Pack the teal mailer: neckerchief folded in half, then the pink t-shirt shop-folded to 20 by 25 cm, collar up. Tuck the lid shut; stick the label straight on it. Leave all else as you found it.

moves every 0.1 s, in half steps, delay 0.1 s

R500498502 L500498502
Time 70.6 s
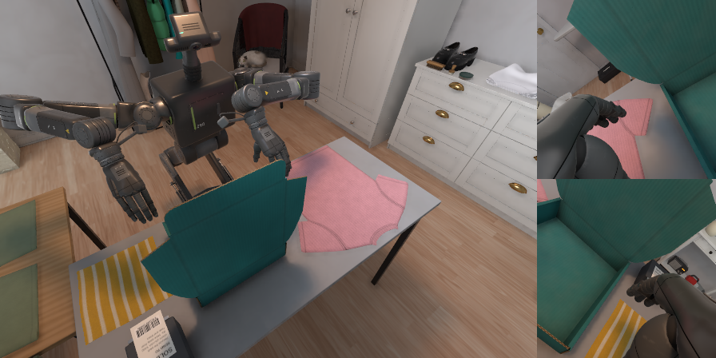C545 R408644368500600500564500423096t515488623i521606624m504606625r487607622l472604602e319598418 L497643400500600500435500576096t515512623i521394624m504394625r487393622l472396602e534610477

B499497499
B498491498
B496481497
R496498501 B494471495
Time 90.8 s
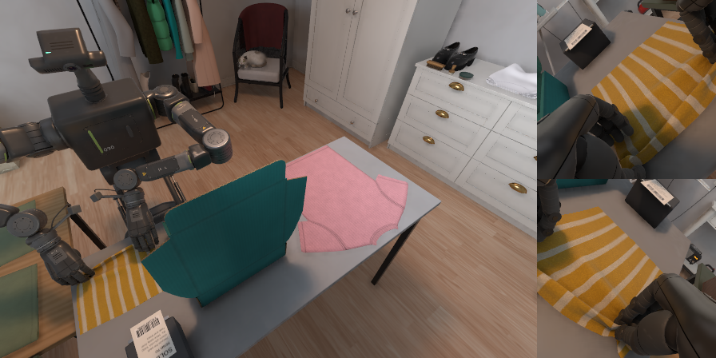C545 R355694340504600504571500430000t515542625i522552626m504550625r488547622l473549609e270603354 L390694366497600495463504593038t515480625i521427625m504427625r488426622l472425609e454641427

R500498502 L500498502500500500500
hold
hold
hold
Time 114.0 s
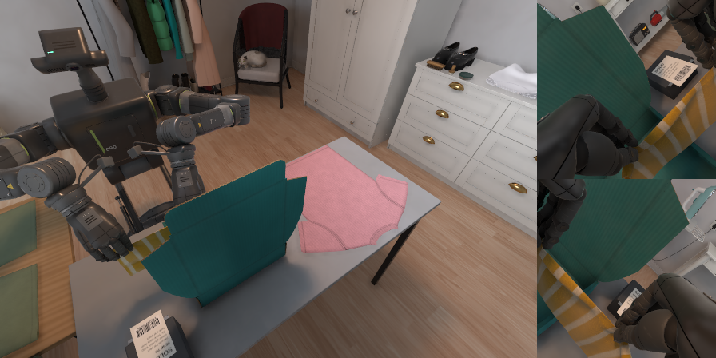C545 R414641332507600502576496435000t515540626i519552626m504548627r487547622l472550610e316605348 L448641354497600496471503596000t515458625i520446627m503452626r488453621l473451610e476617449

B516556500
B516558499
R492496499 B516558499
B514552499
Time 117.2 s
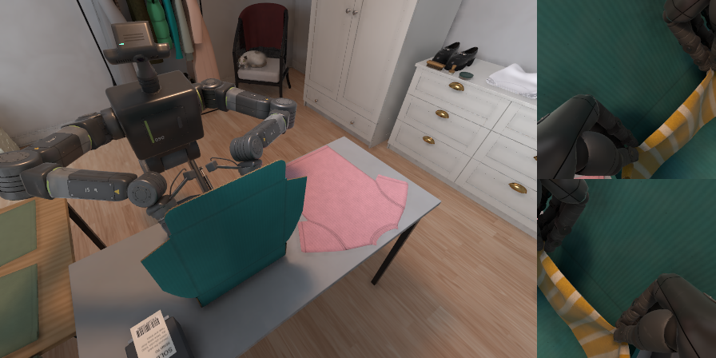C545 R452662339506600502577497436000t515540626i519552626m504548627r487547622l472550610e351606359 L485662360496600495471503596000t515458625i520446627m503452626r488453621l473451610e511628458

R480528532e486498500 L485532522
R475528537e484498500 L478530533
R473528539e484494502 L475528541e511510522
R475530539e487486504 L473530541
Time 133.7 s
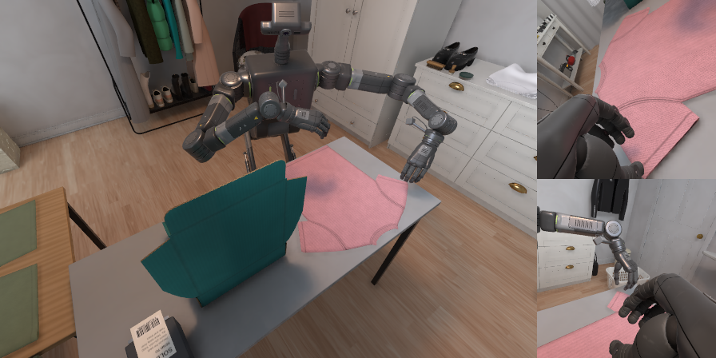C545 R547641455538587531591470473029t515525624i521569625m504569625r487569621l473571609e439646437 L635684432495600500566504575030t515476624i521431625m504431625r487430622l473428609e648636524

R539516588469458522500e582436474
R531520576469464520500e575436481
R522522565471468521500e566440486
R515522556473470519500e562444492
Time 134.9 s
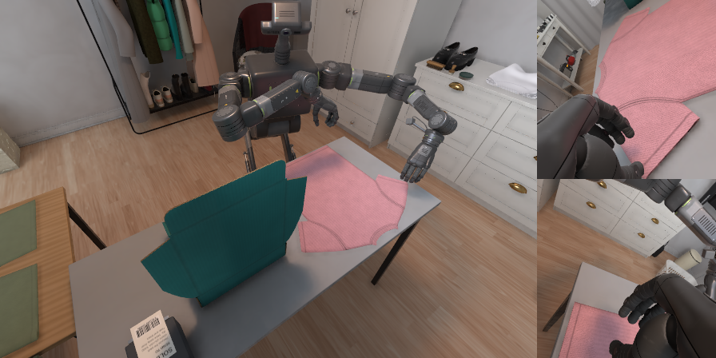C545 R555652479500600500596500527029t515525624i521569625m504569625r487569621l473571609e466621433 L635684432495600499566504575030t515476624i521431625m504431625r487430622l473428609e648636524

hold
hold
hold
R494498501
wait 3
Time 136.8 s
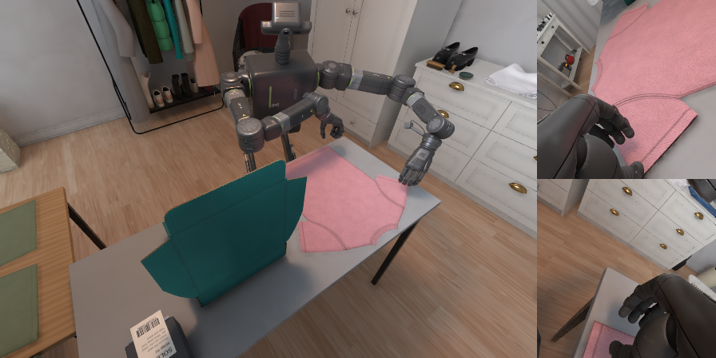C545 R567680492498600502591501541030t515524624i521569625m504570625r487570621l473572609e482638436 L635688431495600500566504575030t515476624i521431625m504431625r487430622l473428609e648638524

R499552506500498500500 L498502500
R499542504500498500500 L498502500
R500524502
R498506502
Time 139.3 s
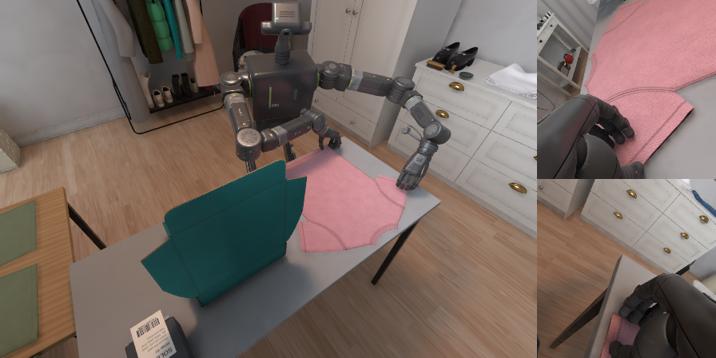C545 R567694492502600505590496544030t515524624i521569625m504570625r487570621l473572609e479647437 L634694431495600499566504575030t515476624i521431625m504431625r487430622l473428609e648640523

hold
L498498500
hold
Rt500501500
R498498500
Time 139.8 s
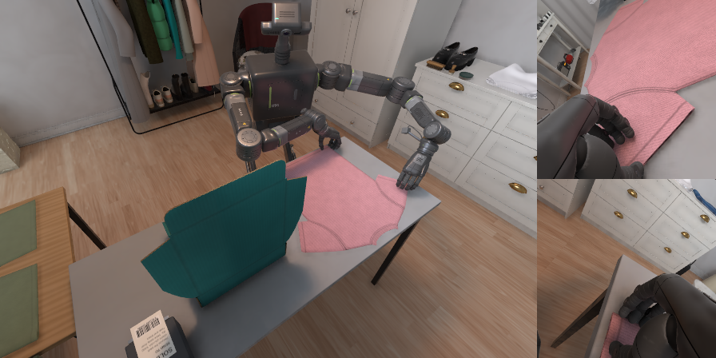C545 R567694492501600505590497544030t515524624i521569625m504570625r487570621l473572609e479647437 L634694431495600499566504575030t515476624i521431625m504431625r487430622l473428609e647640523

R498500500 L498498502
L498500502
R498502502 L498502502
L498504502
R498502502 L498504502
hold
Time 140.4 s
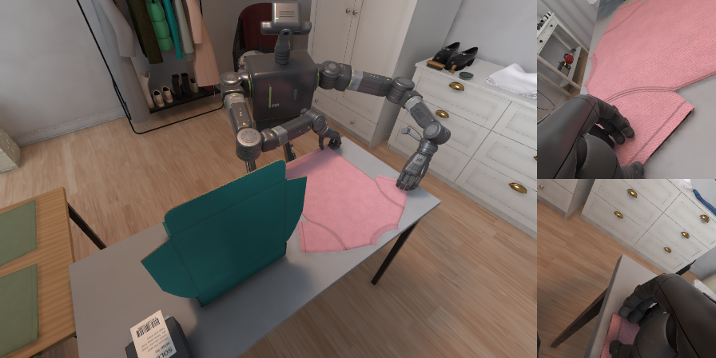C545 R567694492501600505590497543029t515525624i521569625m504570625r487570621l473572609e479647437 L634694431495600499566504575030t515476624i521431625m504431625r487430622l473428609e647640523

R498504500 L498504502502500500500
Rt500499500
Lt500500501
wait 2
Rt500502500i500496500m500497500r500497500l500497500 Lt500497500i500503500m500503500r500504500l500503500
R498502502t500504500i500495500m500495500r500495500l500495500 Lt500494500i500505500m500505500r500506500l500505500
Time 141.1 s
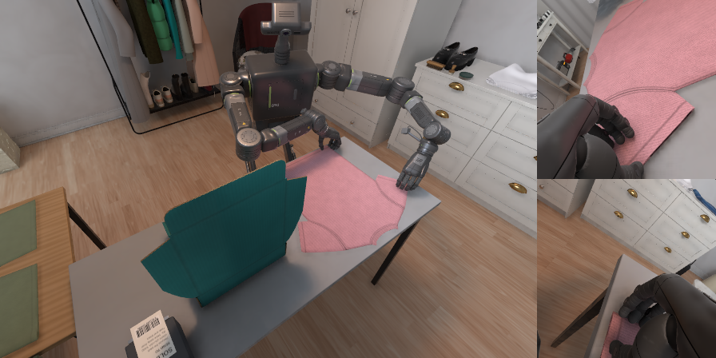C545 R567694492501600505590497544029t515525624i521569625m504570625r487569621l473572609e479647437 L634694431495600500566503575030t515475625i521431625m504431625r487430622l473428609e647640523

Ri500495500m500495500 L498504502
Rt500504500i500495500m500495500r500495500l500495500 Lt500495500i500505500m500505500r500506500l500505500
Rt500504500i500495500m500495500r500495500l500495500 L498502502t500496500i500505500m500505500r500506500l500505500
Ri500495500m500495500r500495500l500495500 Lt500496500i500505500m500505500r500506500l500506500
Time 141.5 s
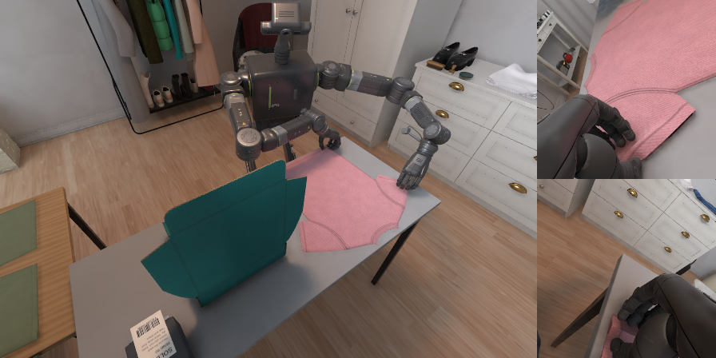C545 R567694492501600505590497543020t515528624i521562626m504563625r487563622l472566609e479647437 L634694431495600500566503575018t515469624i521436625m504436625r487438622l472434610e647640523

Rt500504500i500494500m500495500r500495500l500495500 Lt500496500i500505500m500505500r500506500l500506500
Rt500504500i500494500m500495500r500495500l500495500 L498504502t500495500i500505500m500505500r500506500l500506500
Rt500504500i500494500m500495500r500495500l500495500 Lt500496500i500506500m500505500r500506500l500506500
R498504502t500504500i500494500m500495500r500495500l500495500 Lt500495500i500506500m500505500r500506500l500506500
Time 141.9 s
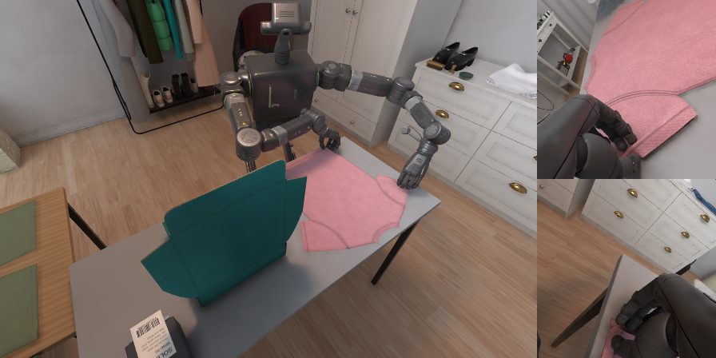C545 R567694492501600505590497543009t515532624i521555626m504557626r487557622l472559609e479647437 L634694431495600500566504575007t515464624i521442626m504442625r487445622l472442610e647640523

Rt500504500i500494499m500495500r500495500l500495500 Lt500495500i500506500m500505500r500506500l500506500
Rt500505500i500493498m500494500r500495500l500495500 Lt500495500i500506499m500505500r500505500l500506500
Rt500505500m500494500r500495500l500495500 Lt500493500i500507499m500505500
R500502500t500501500i500498500m500497500r500495500l500495500 L500504502t500496499i500506498m500506499
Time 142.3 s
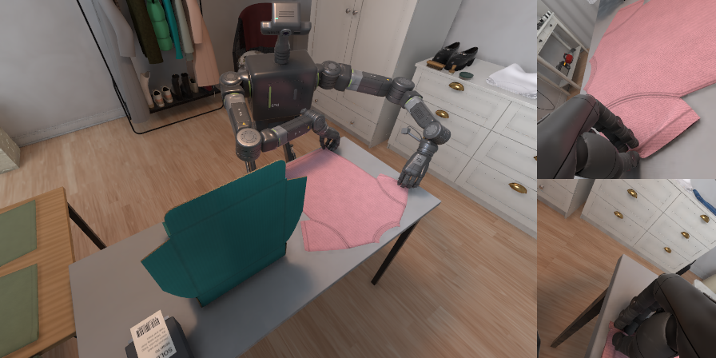C545 R567694492501600505590497544001t515535625i521550625m504551626r487551622l472553609e479647437 L634694431495600500566504575000t515462625i521447626m504447626r487452622l472449610e647640523

Rt501511497i499494498m500497498 Lt500497499m500507499
Rt502519493i499489496m500495497 Lt501489496i499506498m500503498
Rt502525490i499487494m501494496 L499504504t501479493i499509496m501504497
Rm501494497 Lt502471489i498513494m501505496
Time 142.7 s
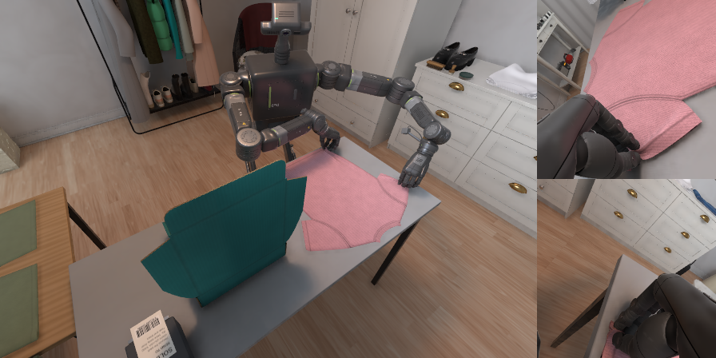C545 R567694492501600505590497544000t515535625i522549625m504549625r487547622l472549609e479647437 L634694431495600500566504575000t515463626i522449626m504450626r487453622l472450610e647640523

hold
R498502502i494491496
Rt503522492
R498504502
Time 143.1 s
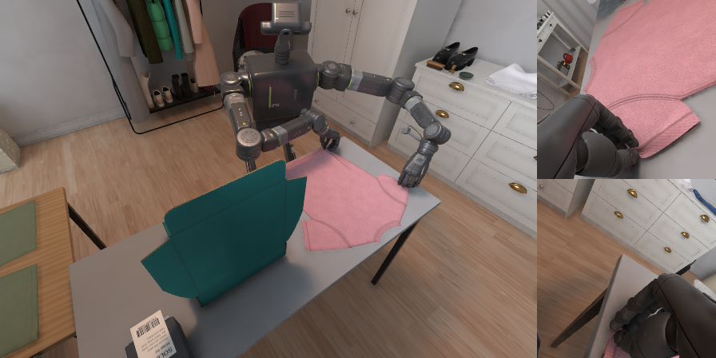C545 R567694492501600505590497544000t514538624i524547625m504549625r487547622l472549609e479647437 L634694431495600500566504575000t515460625i521447626m504449625r487453622l472450610e647640523

Ri497488495
Rm500493497
hold
R498502500t505522491 L498504502
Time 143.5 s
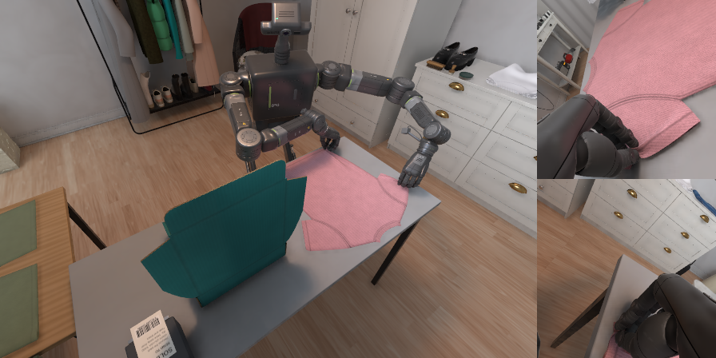C545 R567694492501600505590497544000t512538624i518549625m503550626r487547622l472549609e479647437 L634694431495600500566504575000t515460625i521447626m504449625r487453622l472450610e647640523

hold
R498504500
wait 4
R500498502 L502500502
R502494502 L503494504
R507488507500498498500 L509488507500500498500
R511484509 L511484509
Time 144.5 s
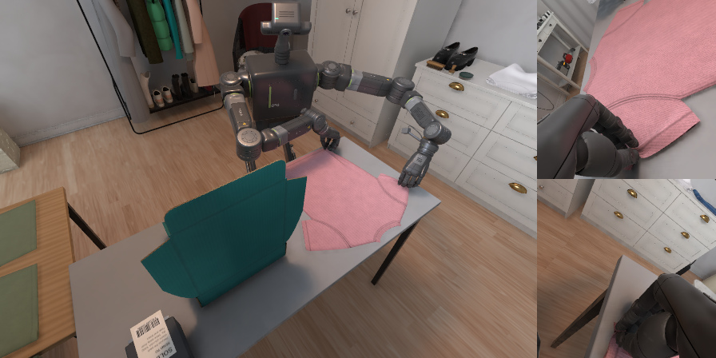C545 R568694493501600505590497544000t511538624i518549625m503550626r487547622l472549609e480647437 L635694431495600500566503575000t515460625i521447626m504449625r487453622l472450610e648640523

R512486514 L514484514
R516490514 L516488514
R518494514 L520492515
R522494517 L522494517
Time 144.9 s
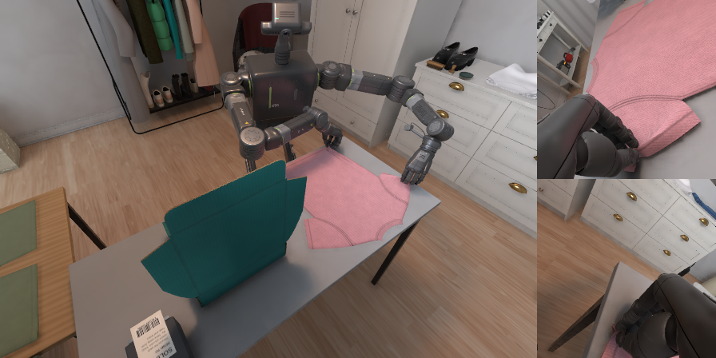C545 R571691495502600505590496544000t511538624i518549625m503550626r487547622l472549609e484646438 L638691433495600500566503575000t515460625i521446626m504449625r487453622l472450610e648639525

R522496517 L524494519
R524496519500500498500 L522494519
R522498517 L522494517
R520498517 L520496515
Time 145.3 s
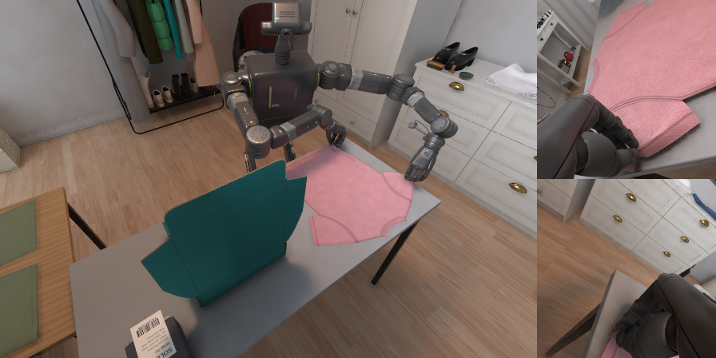C545 R576691498502600505590496544000t511538624i518549625m503550626r487547622l472549609e490646440 L643691437495600500566503575000t515460625i521446626m504449625r487453622l472450610e648638528

R516498514 L516498514
R511498509 L511498511
R505498507 L505496507
L502496502
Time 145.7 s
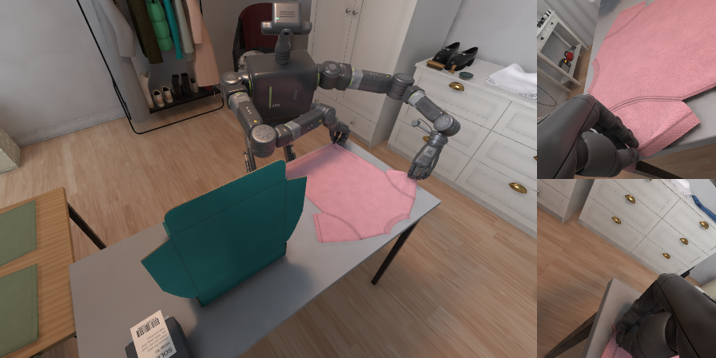C545 R580691500502600505590496544000t511538624i518549625m503550626r487547622l472549609e493646441 L647691439495600500566503575000t515460625i521446626m504449625r487453622l472450610e649638529

hold
hold
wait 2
R496496499 L494490499500502500500
R496494499 L490480497
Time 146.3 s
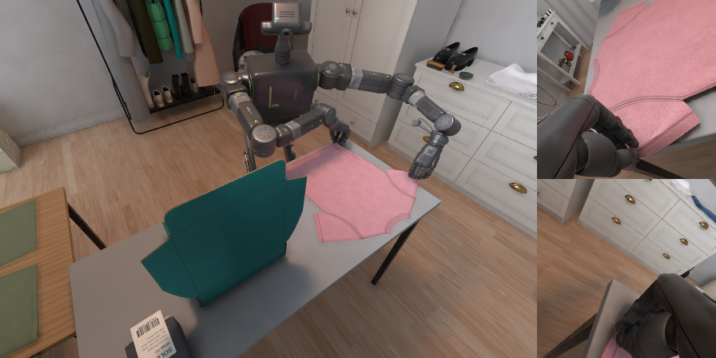C545 R580691500503600505590495544000t511538624i518549625m503550626r487547622l472549609e493646441 L647690439495600500567503575000t515460625i521446626m504449625r487453622l472450610e649638529

R494492499 L487472494
R494490499 L485468494500502498500
R492490497500498502500 L483468492500504498500
R492490497 L481466490
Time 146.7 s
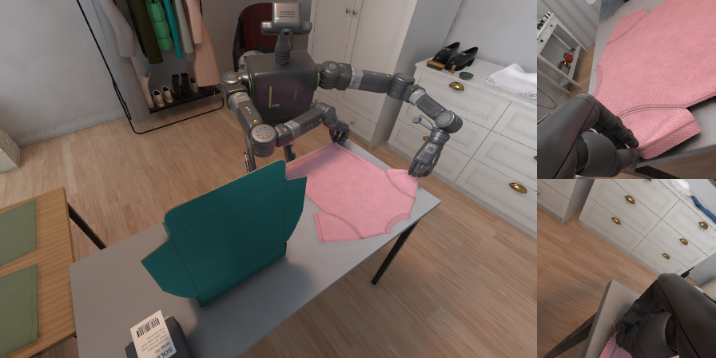C545 R579689500502600505589496545000t511538624i518549625m503550626r487547622l472549609e492645441 L645685437496600500568502573000t515460625i521447626m504449625r487453622l472450610e649637528

R492490497 L477464489500504500500
R490488497 L475462487
R488488497 L472464484500504500500
R489490495500498500500 L468466482502504500500
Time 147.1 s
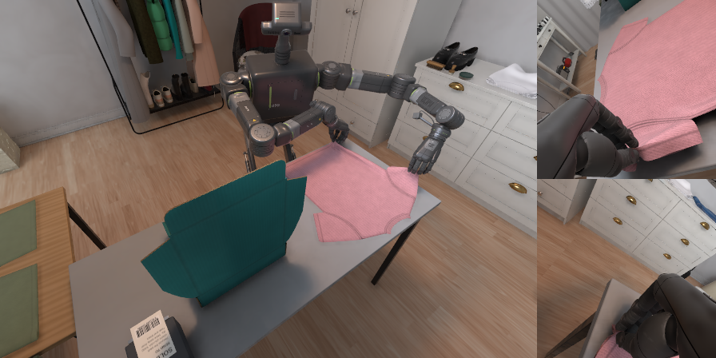C545 R577688499502600505589496545000t511538624i518549625m503550626r487547622l472549609e491644440 L640678435496600500570502572000t515460625i521447626m504449625r487453622l472450610e648636525

R489492495 L464466479502506498500
R487492494498498502500 L461466477500506498500e496488471
R483490492498498502500 L455468474500508498500
R483490492498496502500 L449468471500508500500
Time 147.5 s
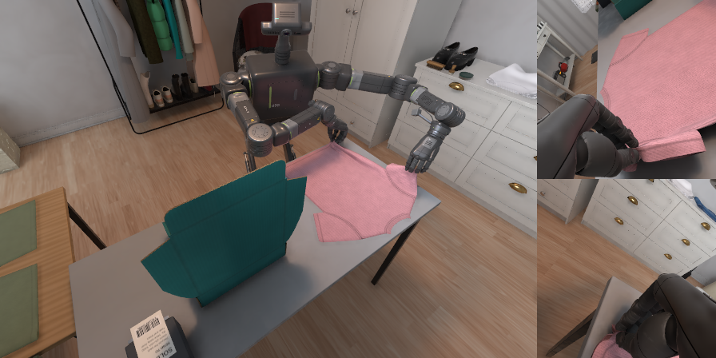C545 R575686497501600504589497546000t511538624i518549625m503550626r487547622l472549609e489643439 L633672430497600501573501569000t515460625i521447626m504449625r487453622l472450610e647634519

R481490490 L444472467500508500500
R481492490500498502500 L442476464500508500500
R481494490500498502500 L442482464500508498500
R481496492500496502500 L444488465502508498500
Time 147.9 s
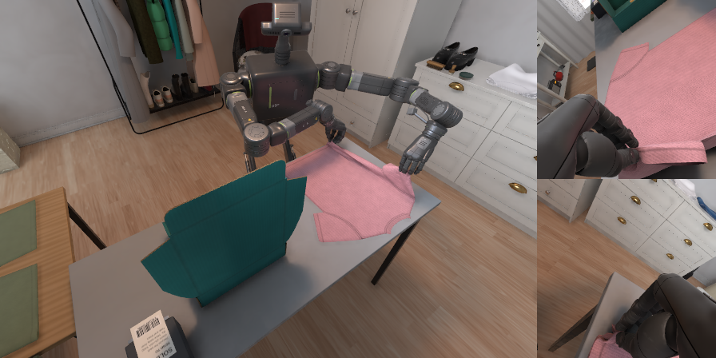C545 R572685495500600504588499548000t511538624i518549625m503550626r487547622l472549609e486642438 L622668423497600502576501565000t515460625i521446626m504449625r487453622l472450610e645634510

R481500492 L444500467500510500500
R481502490500496500500e483494494 L444508467500510500500
R481504492500496502500e485496494 L446518467500510500500
R481504490e486498496 L448524467500508500500
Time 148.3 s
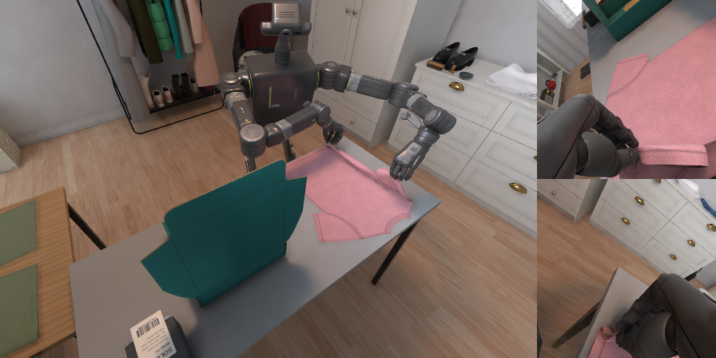C545 R568685493499600504586499550000t511538624i518549625m503550626r487547622l472549609e482641436 L611669416498600503581500559000t515460625i521446626m504449625r487453622l472450610e640635501

R483506492498498502500 L449530471500508500500
R485506492498496500500 L453530474498508500500
R487508494 L457530476498508500500
R487508494500498500500 L463530477498508500500e480508469
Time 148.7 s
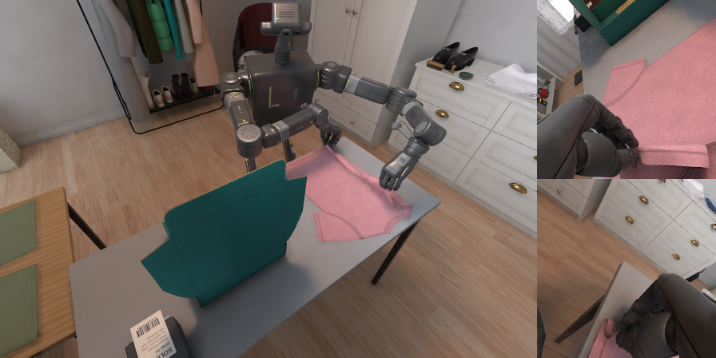C545 R565687491498600503585500552000t511538624i518549625m503550626r487547622l472549609e480642436 L602676410498600503584500555000t515460625i521446626m504449625r487453622l472450610e636638494

R488508497500498500500 L466530480500506500500
R488506497500496500500 L468530482500506500500
R490508497 L472532484500506500500
R490508497 L473532487498506498500
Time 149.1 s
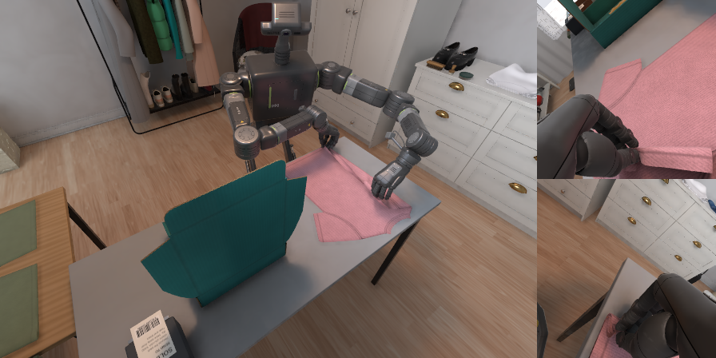C545 R563689490498600503584500554000t511538624i518549625m503550626r487547622l472549609e477643436 L596683406498600503586500551000t515460625i521446626m504449625r487453622l472450610e632640489

R492508497500498500500 L479530489498504498500
R494504497 L479526489500504500500
R494504499 L485524492500504500500
R494504499 L487520494500504500500
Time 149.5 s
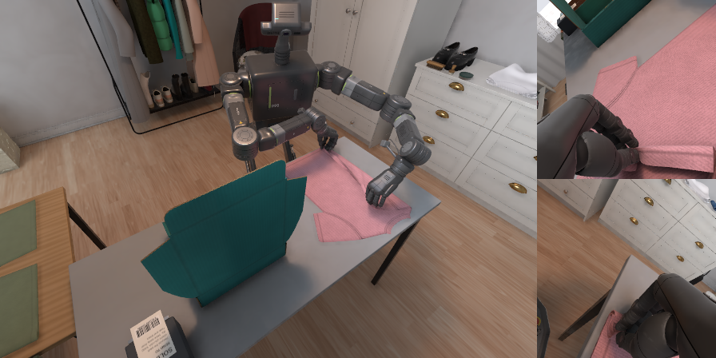C545 R562691489498600503584500554000t511538624i518549625m503550626r487547622l472549609e476644435 L592689403498600503588500548000t515460625i521446626m504449625r487453622l472450610e629643486

L490510497
L494502499
hold
hold
hold
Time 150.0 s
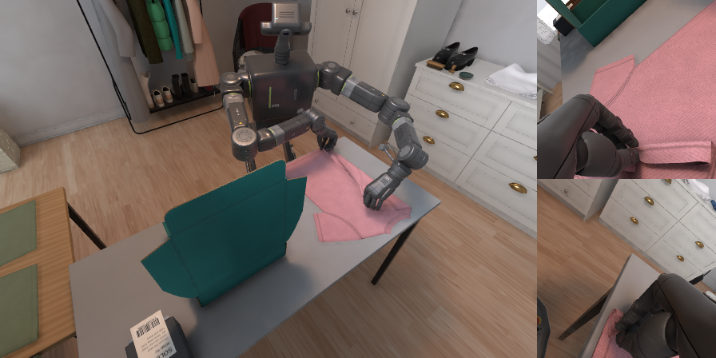C545 R562691489498600503584500554000t511538624i518549625m503550626r487547622l472549609e476645435 L591691403498600503588500547000t515460625i521446626m504449625r487453622l472450610e628644486

R498498500500498500500t506521492m501494497r500501500l500501500 Lt502476490i499516494m500506497r500499500
R496500499t505511496i502495498m501501498r500507501l499507501 L498498500t501487495i500507498m500499499r500493500l499494500
Rt504496500i503511501m501513500r499519502l498516501 L496498499t500505498i500492499m500488500r499482502l498482501
R496500499t503487500i503519501m501517500r500518501l500521500 Lt500515499i500484499m500485500r499481500l501483500
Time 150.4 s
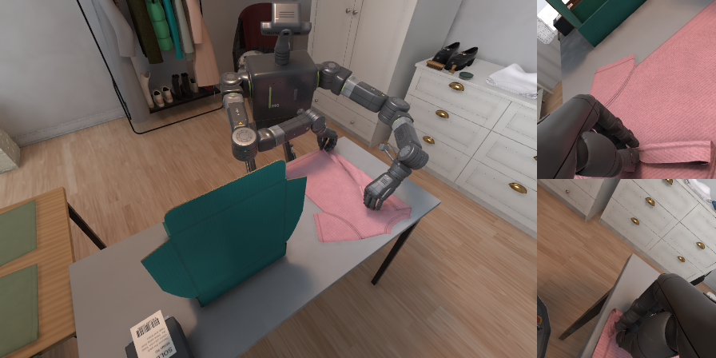C545 R562691489498600503583500555000t512538624i519551625m504554625r487554623l471556610e476645435 L591691402498600503588500547000t515460625i521446627m504446625r487446622l471444610e628644485

R496500499t503485501i502522501m501517500r501511499l501515499 L494500501t500518499i500482499m500483500r501488499l501485499
Ri501514500m500509500r501508498 Lt500514500i500488499m500490500r501492498
Rt500496500i500504499l501503499 Lt500505500i500497499m500496500l500495499
Rl501502500 Li500501500r500497500
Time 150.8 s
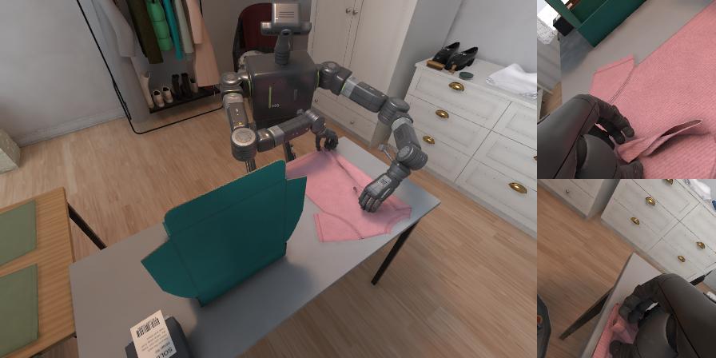C545 R562692489498600503583500555031t515524625i521571626m504569625r488569621l472571609e475645435 L591691402498600503588500547032t515476624i521430625m504430625r487431621l472429609e628644485

hold
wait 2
R490498497 L492498497
R483498492 L487498492
R477498489 L479498489
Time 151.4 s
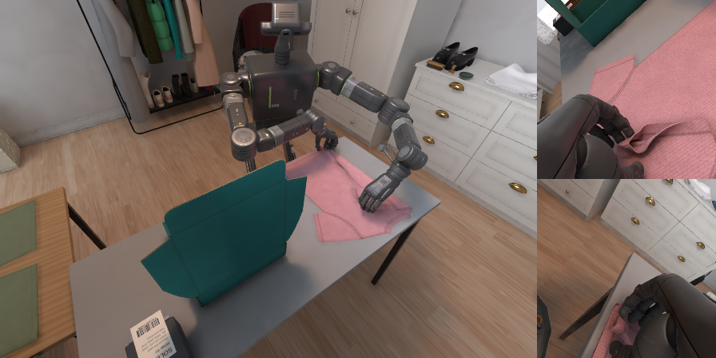C545 R561692488498600503583500555030t515524624i521570625m504569625r487570621l473572609e474645435 L590691402498600503588500547031t515476624i521431625m504430625r487430622l472428609e627644484

R477500489 L477498489
R477500489 L477498487
R475498487 L477496487
R474498485498500498500 L474496485500498500500
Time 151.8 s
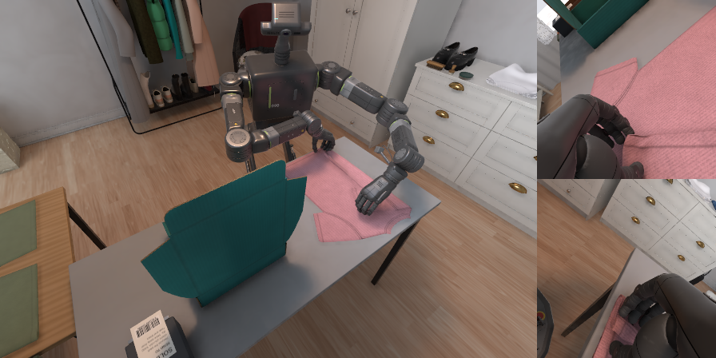C545 R557692485498600503583500555030t515524624i521570625m504569625r487570621l473572609e468645434 L586691399498600503588500547031t515476624i521431625m504430625r487430622l472428609e624644481

R472498484 L470496484500496500500
R472496484 L470496484500496500500
R471494486 L470494484500494500500
R474494485 L470492482500494500500e482490482
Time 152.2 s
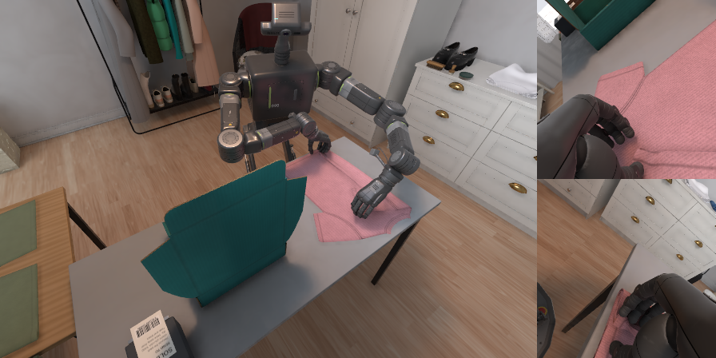C545 R552691482499600502583500555030t515524624i521570625m504569625r487570621l473572609e462645434 L581691396498600503587500549031t515476624i521431625m504430625r487430622l472428609e621644478

R474494485 L470492482500494500500
R472490484 L472488484500494500500
R472484484e468484498 L473484487498494500500
R472478484 L475476487498494500500
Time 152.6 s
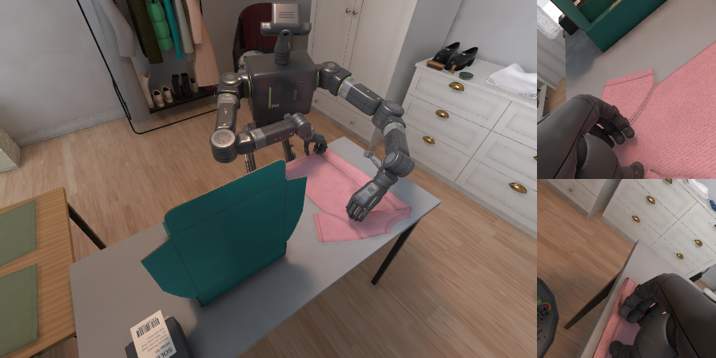C545 R546690479499600502583500555030t515524624i521570625m504569625r487570621l473572609e455644433 L576690392498600504585500553031t515476624i521431625m504430625r487430622l472428609e618642475

R474474485 L477474489500494500500
R475470487 L479472489
R478470485 L481470490500496500500
R479470487 L483470492498496500500
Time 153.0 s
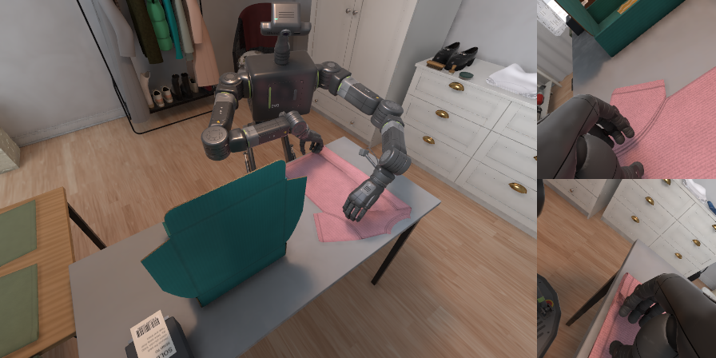C545 R541685475499600502583500555030t515524624i521570625m504569625r487570621l473572609e450640433 L571685389498600503583500556031t515476624i521431625m504430625r487430622l472428609e615640473

R481474490 L487474494498496500500
R488482497 L490482497500498500500
R494492499
hold
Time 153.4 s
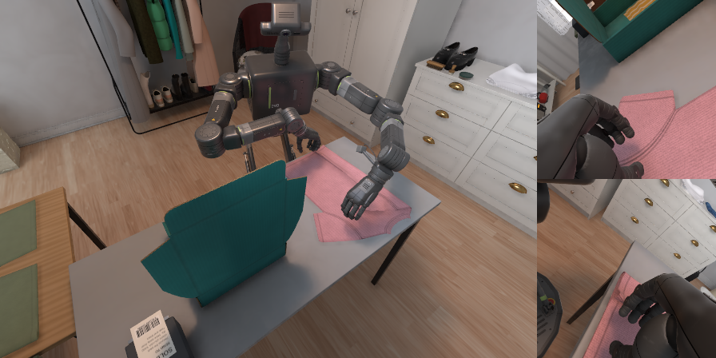C545 R538681474499600502583500555030t515524624i521570625m504569625r487570621l473572609e447638433 L569681388498600503582500558031t515476624i521431625m504430625r487430622l472428609e614638472

hold
hold
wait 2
R500498502 L499498504
R502498502
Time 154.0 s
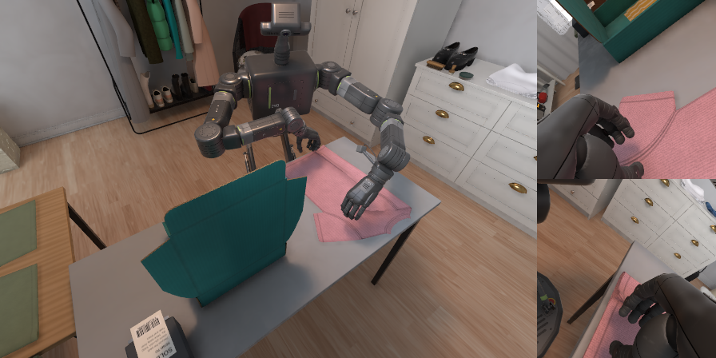C545 R538681473499600502583500555030t515524624i521570625m504569625r487570621l473572609e447638433 L569681388498600503582500558031t515476624i521431625m504430625r487430622l472428609e614638472

hold
L500498502
hold
hold
R488498497 L489496495
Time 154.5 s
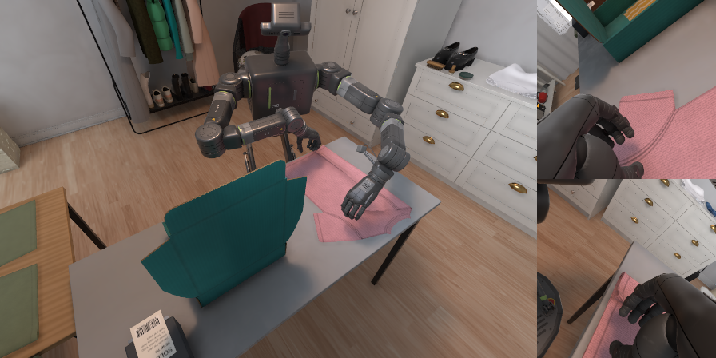C545 R539681473499600502583500555030t515524624i521570625m504569625r487570621l473572609e447638433 L569681388498600503582500558031t515476624i521431625m504430625r487430622l472428609e614638472

R477498489502502500500 L477496489
R466498482 L466496482
R460500479502502498500 L461498477
R457500476500504498500 L457498474498498500500
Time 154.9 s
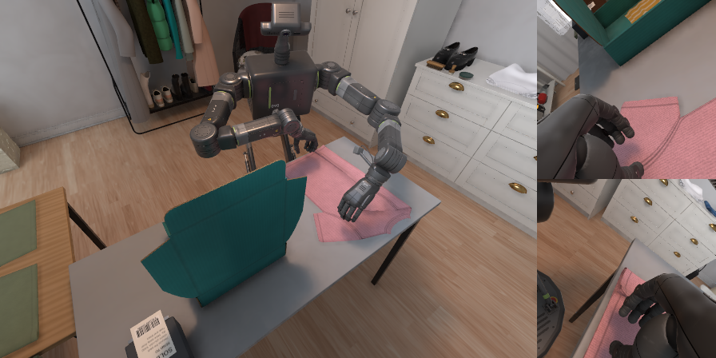C545 R533681470499600503584499554030t515524624i521570625m504569625r487570621l473572609e440639435 L564681385498600503582500558031t515476624i521431625m504430625r487430622l472428609e609638468

R455498474502504498500 L455498472
R453496472502504498500e441498521 L455496472498500502500
R453500470e443498521 L453498472
R457508472500502498500e449502522 L457506474498500502500
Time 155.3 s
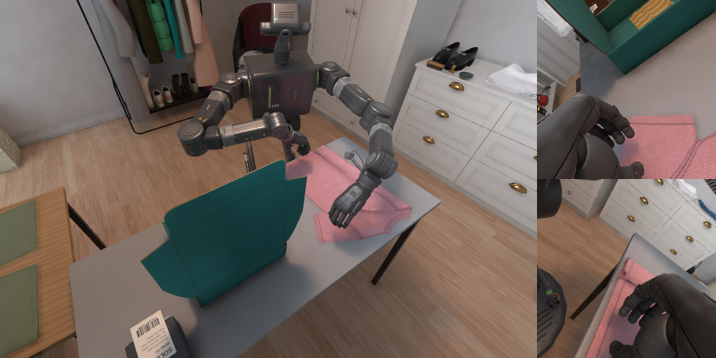C545 R524681464501600505585497552030t515524624i521570625m504569625r487570621l473572609e428639439 L555681378497600502582501558031t515476624i521431625m504430625r487430622l472428609e599637463

R463516475 L460516479
R467524478 L468524482498500502500
R472530482 L472530484498500504500
R477530487 L479530487
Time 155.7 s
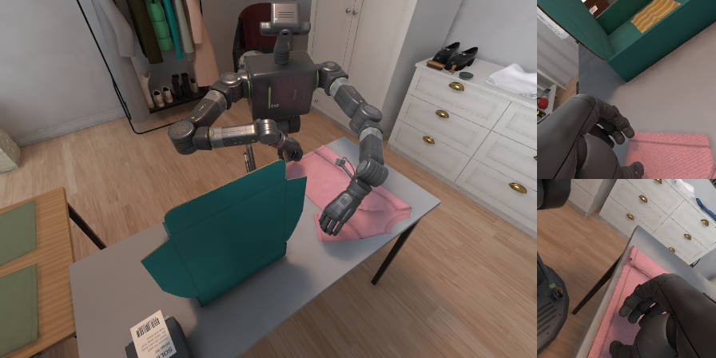C545 R517686460501600505586496552030t515524624i521570625m504569625r487570621l473572609e420641443 L548686374495600501581503558031t515476624i521431625m504430625r487430622l472428609e589639460

R483524490 L483524492498500502500
R491514495 L491512495
hold
hold
